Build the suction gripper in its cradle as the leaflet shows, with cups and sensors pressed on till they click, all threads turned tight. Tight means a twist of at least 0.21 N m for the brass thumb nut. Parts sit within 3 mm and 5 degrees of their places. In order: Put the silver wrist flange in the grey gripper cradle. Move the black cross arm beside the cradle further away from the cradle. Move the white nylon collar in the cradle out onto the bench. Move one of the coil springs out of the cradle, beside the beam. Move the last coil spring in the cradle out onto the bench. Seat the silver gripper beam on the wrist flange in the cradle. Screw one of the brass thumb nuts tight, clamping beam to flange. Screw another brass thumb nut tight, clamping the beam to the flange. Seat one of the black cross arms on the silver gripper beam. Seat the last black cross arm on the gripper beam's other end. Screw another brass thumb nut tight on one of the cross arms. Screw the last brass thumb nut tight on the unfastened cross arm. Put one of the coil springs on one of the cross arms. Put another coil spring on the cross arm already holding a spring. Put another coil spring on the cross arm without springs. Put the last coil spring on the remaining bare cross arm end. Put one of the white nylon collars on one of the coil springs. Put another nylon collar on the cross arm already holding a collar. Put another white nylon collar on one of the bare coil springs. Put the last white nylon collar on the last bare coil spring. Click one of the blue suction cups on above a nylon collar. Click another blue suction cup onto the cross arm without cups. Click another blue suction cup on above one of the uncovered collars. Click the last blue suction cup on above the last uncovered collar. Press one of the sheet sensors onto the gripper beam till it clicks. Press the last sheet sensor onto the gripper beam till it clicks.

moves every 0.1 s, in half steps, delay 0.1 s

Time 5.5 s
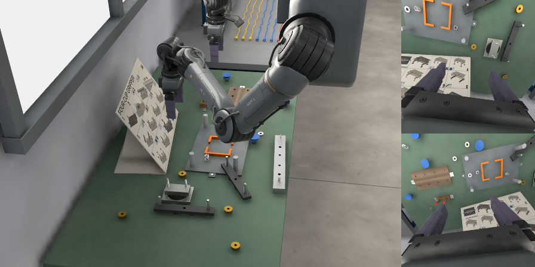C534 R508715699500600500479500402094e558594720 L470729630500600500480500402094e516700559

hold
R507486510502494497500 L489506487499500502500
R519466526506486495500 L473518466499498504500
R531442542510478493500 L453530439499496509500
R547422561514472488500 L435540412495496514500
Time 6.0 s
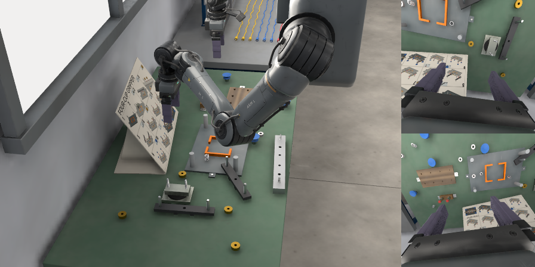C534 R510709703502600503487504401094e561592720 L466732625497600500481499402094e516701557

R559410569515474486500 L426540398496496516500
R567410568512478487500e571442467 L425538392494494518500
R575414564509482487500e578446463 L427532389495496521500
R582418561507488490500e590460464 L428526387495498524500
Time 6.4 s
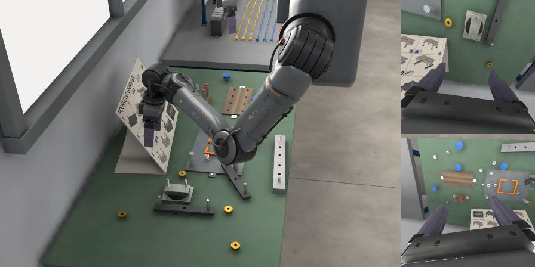C534 R524690718510599514506513401094e576580715 L449740602485599496485493401094e515705542

R589426554503492492500e605484474 L433520388495498524500
R592436546501492496500e607492471 L435512392494498525500
R597450540497494500500e607488454 L435502392495498528500
R609466534492494504500e612490440 L434494386496500534500
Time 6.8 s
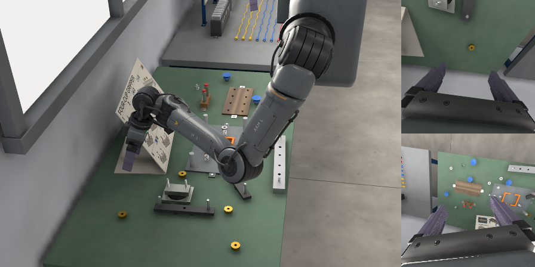C534 R544674729512598516514515402094e599575708 L434744577466594492488487402094e518708526

R615488526489494509500 L434484386498504538500
R613516517485492514500 L436470390497506542500
R602544509484490518500e608556459 L437452396498508550500
R584574503483488520500e608602486 L438426404501512560500
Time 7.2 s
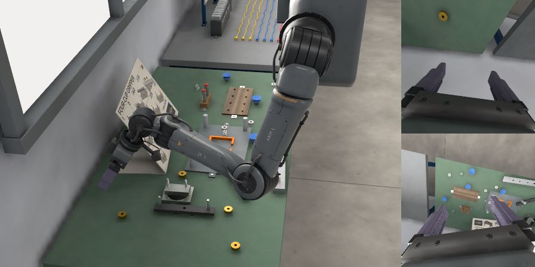C534 R568674734502600507519506402094e624576694 L419739552440579492489482402094e526710513

R563600498484484518500e586614503 L451402418505516568500
R541616495490480515500e546586511 L466378441510520576500
R527624497494480508500e514554522 L489362467515526579500
R517626500499478502500e488532538 L517354490520530578500
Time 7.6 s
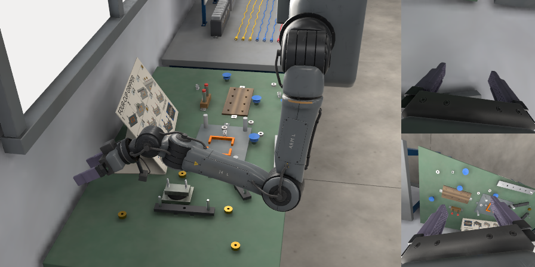C534 R581698734488599495531499405094e642598693 L410715535408538505487481403094e543713506

R513626502503478495500 L543356506524530574500
R513626507508476489500 L565364512527530569500
R510614510512476487500 L582374509527528566500
R510590510510480485500 L596384503528526564500
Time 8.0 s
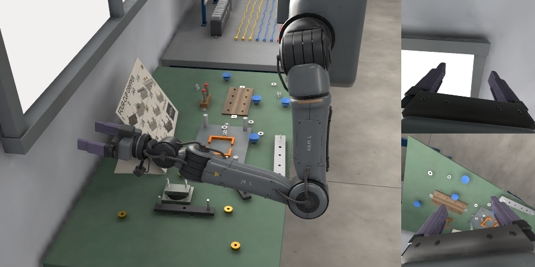C534 R584726734494600496548500412094e637606705 L421684536406482528474487404094e556711495

R510558510508486489500 L608396496527524561500
R505526506 L616408490525522557500
R503506502504498498500 L623420483524520556500
R500500500501500498500 L628432479522518555500
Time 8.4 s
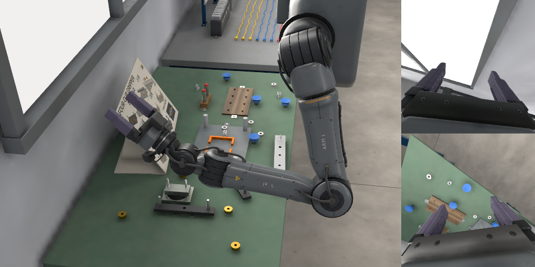C534 R585737736500600501556501417094e630611713 L445662534430438535462490408094e570709494

L633442475520518554500
L637454473519516553500
L639466471517512552500
L641476471513510551500
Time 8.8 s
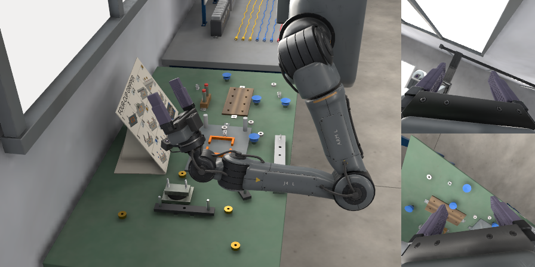C534 R585737736500600501556500417094e629611713 L475650529464412531456486411094e583706496

L645486473509510553500
L644498478507508552500
L634506485503506547500
L605510491500502537500
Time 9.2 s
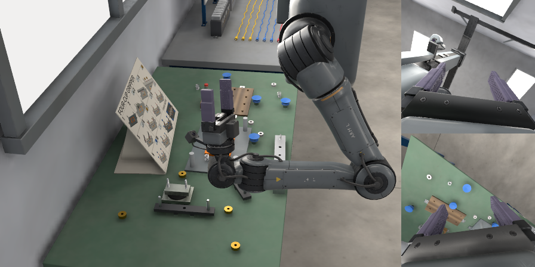C534 R585737736500600501555501417094e629611713 L507648524501404528458475413094e595702501

L568510495501500526500
R500500500 L531506498501500513500
hold
hold
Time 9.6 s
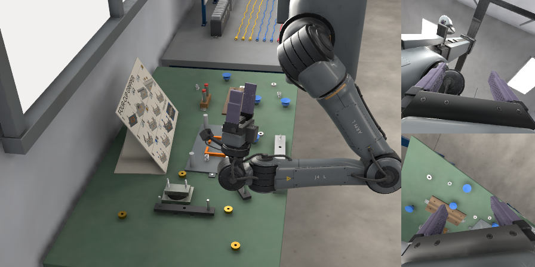C534 R585736736500600501555501417094e629611713 L520649523516405528462468413094e601698502

hold
R481506479500490500460
R461512455500478500460e488514513
R445518433500466500460e476522523
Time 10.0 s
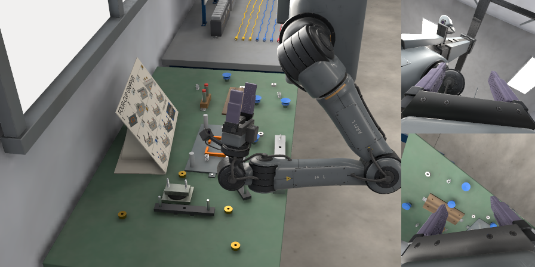C534 R582737733500600501560501420094e629612713 L520649523516405528462468413094e601698502

R432522419500460500500e462528532
R425522412500458500500e450534538
R425522409500456500469
R425524409500456500500
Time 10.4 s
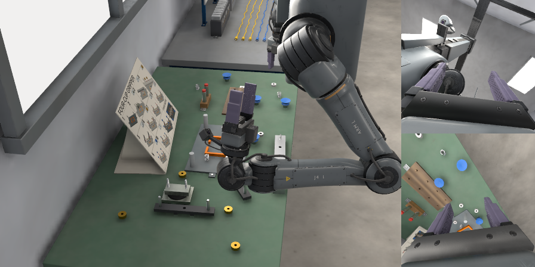C534 R567742715500600501582501442061e621618720 L519649523516405528462468413094e601699502

R424524411499456502500
R424522411498456499500
R425522409500456500500
R425524409500456500500
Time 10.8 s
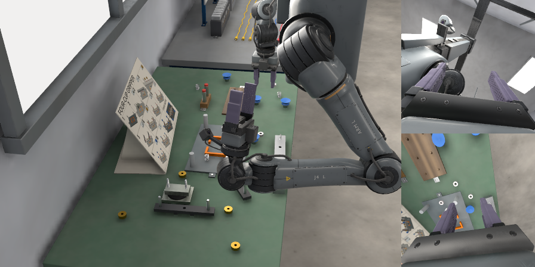C534 R550747694500600501596500473052e601631729 L519649523516405528462468413094e601699502

R426524410500456500500
R424524411500456500500e367570490
R424524411500456500500
R424522411500456500500
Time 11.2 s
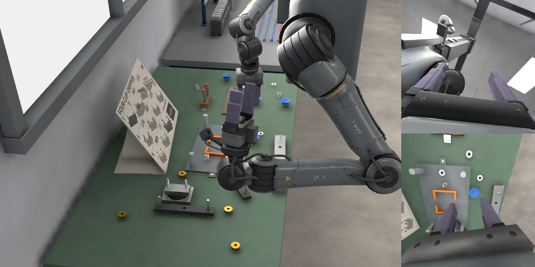C534 R533753674499600501600500508052e573648730 L519649523516405528462468413094e601699502

R426524410498456499500
R425524409500456500500
R425522409500456500500e385538430
R425522409500456500500e394528424
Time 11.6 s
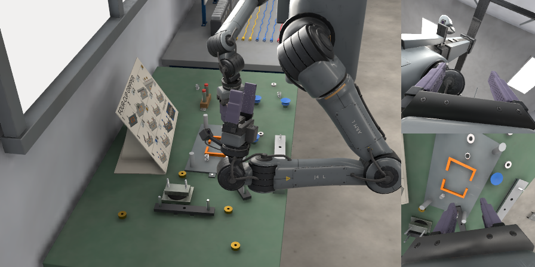C534 R517758654500600500591500541052e545660719 L519649523516405528462468413094e601698502

R425524412500456500500
R425524409500458500500
R424524411499458502500
R424524411499456502500
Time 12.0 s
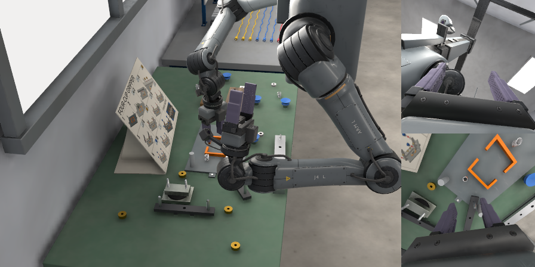C534 R499764634500600500572500569052e524667700 L519649523516405528462468413094e601698502

R426524410500456500500
R426524410500456500500
R425524412500456500500
R429524414499458502500
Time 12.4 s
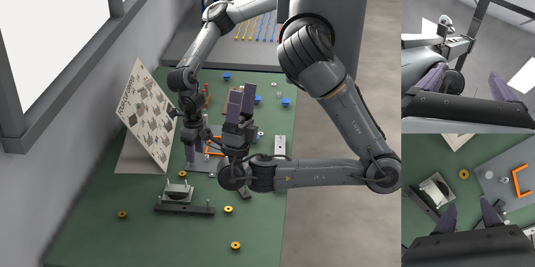C534 R483769614501600500545500590052e510670678 L519649523516405528462468413094e601698502

R432524419499462502500
R449524441500470500500
R466522461500480503500
R484514484500490503500
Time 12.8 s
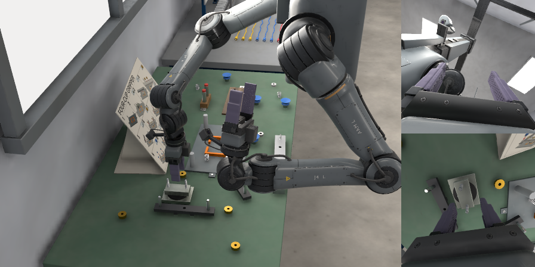C534 R470775598501600500519500598052e504670654 L519649522516405528462468413094e601698502

hold
hold
hold
R503520500500502500500
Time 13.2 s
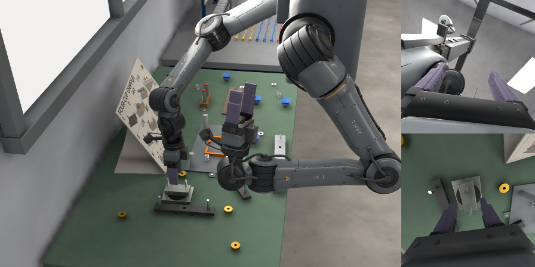C534 R468776597500600500517500599052e504670650 L519649523516405528462468413094e601698502

R504540501
R504548501
R502548501
R500546500
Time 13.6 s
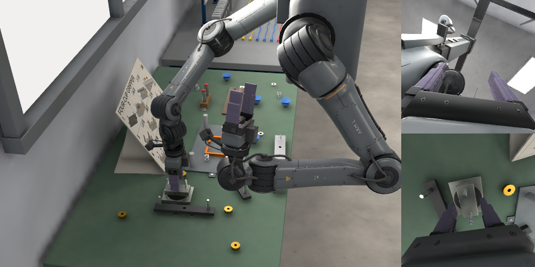C534 R469784597500600500518500598052e506674647 L519649523516405528462468413094e601698502

R501538498
R500522500
hold
hold
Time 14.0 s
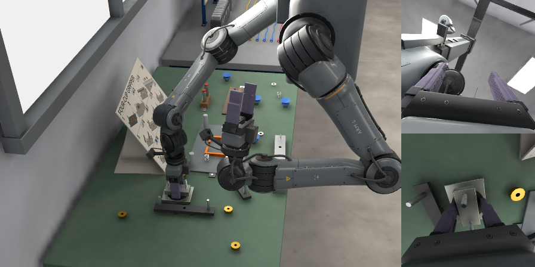C534 R469791597500600500518500598052e508678642 L519649523516405528462468413094e601698502

R500500500500500500460
R500500500500500500460
R501500498500500500460
hold
hold
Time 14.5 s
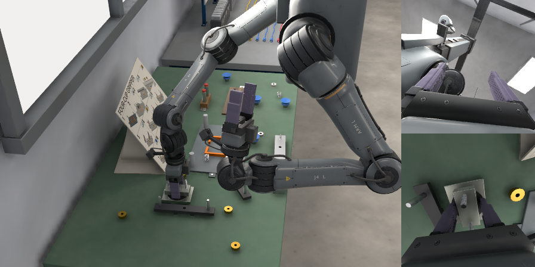C534 R469791597500600500518500598051e509678642 L519649523516405528462468413094e601698502

R502500501500500500460
R500500500500500500490
R500500500500500500490
R500500500500500500490
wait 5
R502470501
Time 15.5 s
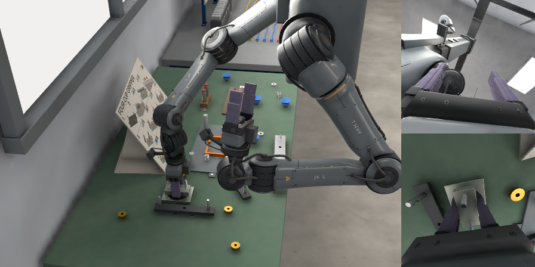C534 R469791597500600500518500598040e509678642 L519649523516405528462468413094e601698502

R504440505500504500500e477466545
R511422530500520500500
R528416554500538500500
R545434581500554500500
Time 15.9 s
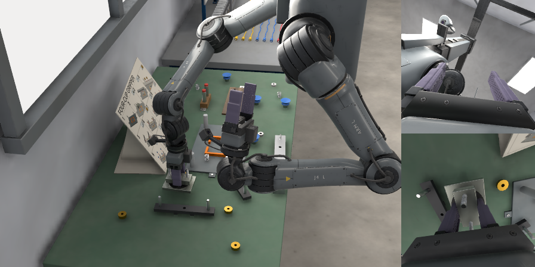C534 R472778601500600500528500596040e505673652 L519649522516405528462468413094e601698502

R556462597498568499500
R561480603500574497500
R562488606501574498500
R559494604500572500500
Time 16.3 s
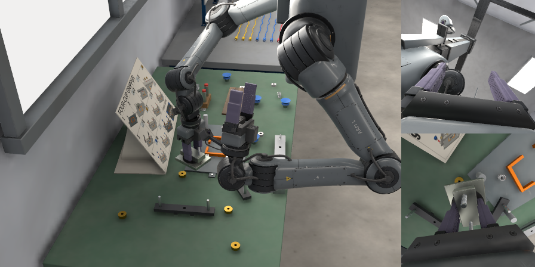C534 R484770622500600500572500569040e512672680 L520649523516405528462468413094e601698502

R560498605500572500500e574496600
R562502606500574500500e580492592
R561506603500574500500e585490583
R559516599498570499500e586488572
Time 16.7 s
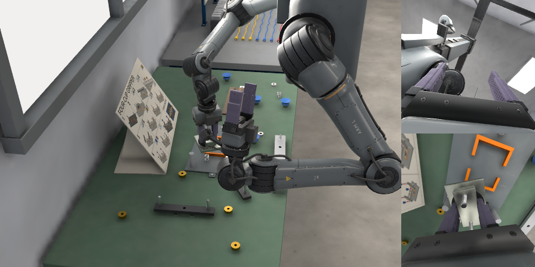C534 R498771646499600500598501519040e529672702 L519649523516405528462468413094e601698502

R552524589498562499500
R534534559500540500500
R514540525501518498500
R504526505
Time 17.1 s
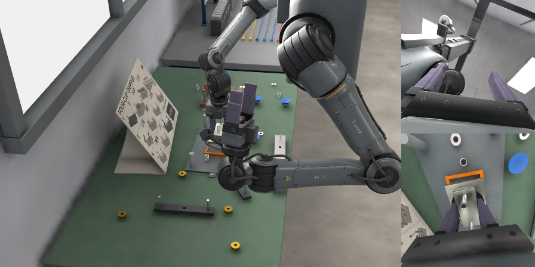C534 R508778662500600500598500480040e546670714 L520649523516405528462468413094e601698502

hold
hold
hold
hold
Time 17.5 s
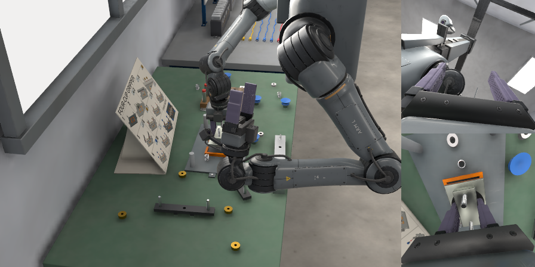C534 R508780662501600500598499479040e546672714 L519649523516405528462468413094e601698502

hold
R496502499497500498500
R493510500493500495500
R494516501492500494500
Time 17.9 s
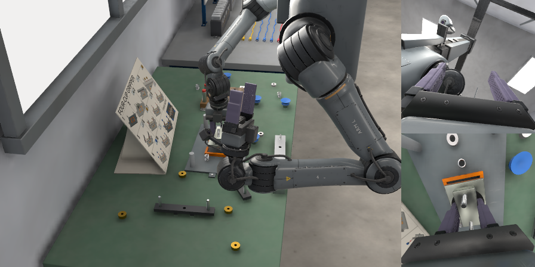C534 R508781662502600498598498479040e546672714 L520649523516405528462468413094e601698502

R500518500492500494500
R500516500495500497500
R499512502
R497506505
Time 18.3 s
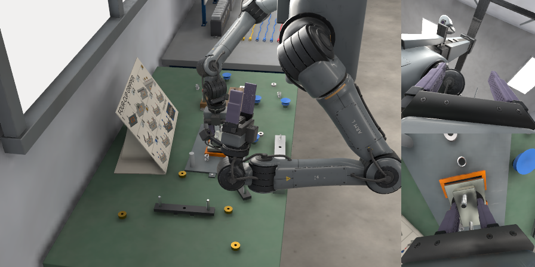C534 R507785662505600494598494479040e545674712 L519649523516405528462468413094e601698502

R496500509
R495502507502500501500
R495504504503500502500
R496506502505500503500
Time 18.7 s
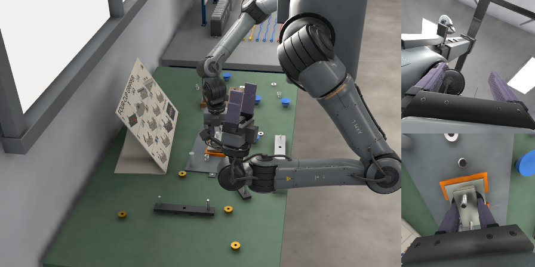C534 R507787663505600494598494479040e545674712 L520649522516405528462468413094e601698502

R498506503505500503500
R498504503504500505500
R497502500507500505500
R498502499507500505500
